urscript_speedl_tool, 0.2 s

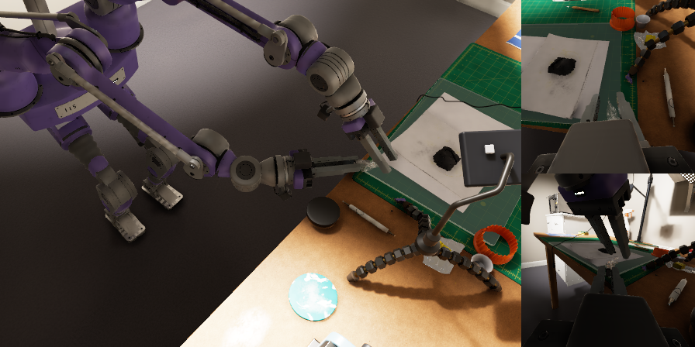R 202 739 561, 99 -2 10, 10 0 -99, 10. L 270 714 549, 58 73 -35, -52 0 -86, 28. Camera 762, 0 81 59, 100 0 0

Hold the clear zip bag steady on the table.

speedl(in_tool([0.000, 0.000, 0.000, 0.00, 0.00, 0.00]), a=5) # right
rq_move(255) # right
speedl(in_tool([-0.018, 0.002, 0.038, 0.06, 0.00, -0.06]), a=5) # left
rq_move(165) # left
